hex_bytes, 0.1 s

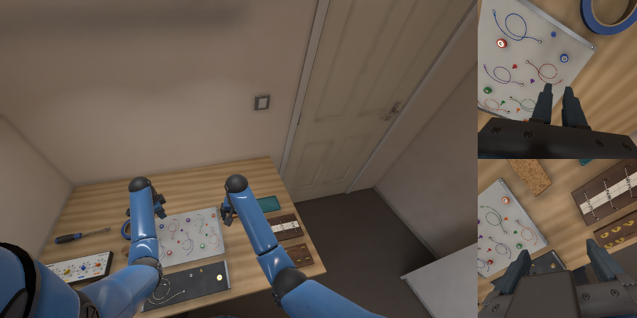R -8 728 384, 0 100 0, 99 0 -13, 94. L -358 805 447, 8 100 4, -53 1 85, 20. Base. Camera 927, 0 70 71, 100 0 0

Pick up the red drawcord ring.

80080080080080080000079E8338C78457DA9B7D46800800800
